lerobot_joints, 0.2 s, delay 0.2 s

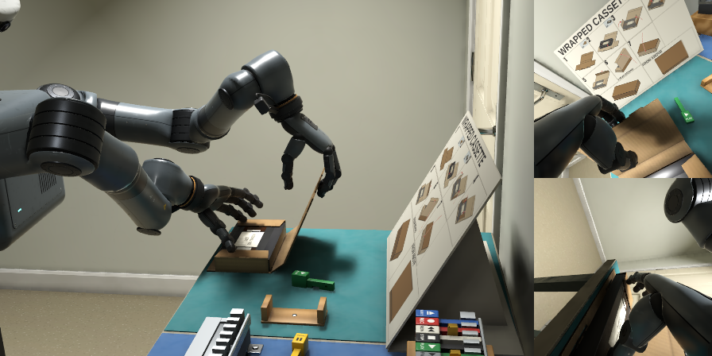R joints 99 47 -114 123 4 -37 57, 498 94 36, 66 1 -75, 7 99 8, 96, tips 13 -29 111, 31 125 111, 6 122 114, -20 124 110. L joints 65 35 -40 95 51 -102 57, 632 73 144, -20 -1 -98, -98 -3 20, 46, tips 17 -16 124, 26 -77 125, 6 -78 124, -15 -78 121. Torso joints 565. Camera 755 -1203 560, -15 94 -30, 99 14 -5
{"right_j1.pos": 99.3, "right_j2.pos": 47.2, "right_j3.pos": -113.5, "right_j4.pos": 123.4, "right_j5.pos": 3.6, "right_j6.pos": -37.3, "right_j7.pos": 57.2, "right_grip.pos": 100, "right_thumb_x.pos": 13.2, "right_thumb_y.pos": -29.2, "right_thumb_z.pos": 111.3, "right_index_x.pos": 31.2, "right_index_y.pos": 125.0, "right_index_z.pos": 111.2, "right_middle_x.pos": 5.6, "right_middle_y.pos": 121.6, "right_middle_z.pos": 114.3, "right_ring_x.pos": -19.7, "right_ring_y.pos": 123.5, "right_ring_z.pos": 110.4, "left_j1.pos": 65.2, "left_j2.pos": 35.1, "left_j3.pos": -40.3, "left_j4.pos": 95.1, "left_j5.pos": 50.7, "left_j6.pos": -102.4, "left_j7.pos": 56.6, "left_grip.pos": 47, "left_thumb_x.pos": 17.0, "left_thumb_y.pos": -15.5, "left_thumb_z.pos": 123.8, "left_index_x.pos": 26.3, "left_index_y.pos": -77.4, "left_index_z.pos": 125.1, "left_middle_x.pos": 5.6, "left_middle_y.pos": -77.7, "left_middle_z.pos": 124.3, "left_ring_x.pos": -15.4, "left_ring_y.pos": -77.9, "left_ring_z.pos": 121.0, "t1.pos": 565.0}

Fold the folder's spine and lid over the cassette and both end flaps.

{"right_j1.pos": 98.9, "right_j2.pos": 46.6, "right_j3.pos": -114.2, "right_j4.pos": 122.7, "right_j5.pos": 3.5, "right_j6.pos": -36.8, "right_j7.pos": 56.8, "right_grip.pos": 100, "right_thumb_x.pos": 16.6, "right_thumb_y.pos": -26.3, "right_thumb_z.pos": 113.5, "right_index_x.pos": 31.1, "right_index_y.pos": 119.2, "right_index_z.pos": 114.6, "right_middle_x.pos": 5.6, "right_middle_y.pos": 121.3, "right_middle_z.pos": 114.7, "right_ring_x.pos": -19.9, "right_ring_y.pos": 123.5, "right_ring_z.pos": 110.4, "left_j1.pos": 52.6, "left_j2.pos": 46.8, "left_j3.pos": -29.5, "left_j4.pos": 116.3, "left_j5.pos": 58.4, "left_j6.pos": -95.5, "left_j7.pos": 37.0, "left_grip.pos": 90, "left_thumb_x.pos": 16.9, "left_thumb_y.pos": 7.2, "left_thumb_z.pos": 123.4, "left_index_x.pos": 29.0, "left_index_y.pos": -102.5, "left_index_z.pos": 123.7, "left_middle_x.pos": 5.6, "left_middle_y.pos": -101.8, "left_middle_z.pos": 124.5, "left_ring_x.pos": -17.7, "left_ring_y.pos": -101.2, "left_ring_z.pos": 121.1, "t1.pos": 564.4}
